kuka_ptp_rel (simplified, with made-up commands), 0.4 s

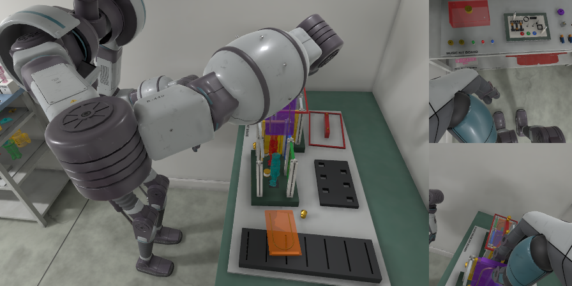R joints 112 49 -92 99 126 -65 -36, 637 -105 1183, -19 7 -98, 13 99 4, 0, tips 21 46 153, 34 63 155, 8 66 154. L joints -13 8 2 137 27 -107 37, 233 136 786, -56 -50 -66, -69 -15 71, 119, tips 21 14 152, 30 -130 154, 6 -130 154. Torso joints 527. Base. Camera 600 -828 1635, -17 74 -65, 98 16 -7

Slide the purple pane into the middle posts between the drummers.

R: PTP_REL {A1 0.03, A2 -1.13, A3 -0.12, A4 -1.48, A5 0.84, A6 -2.47, A7 -0.37}
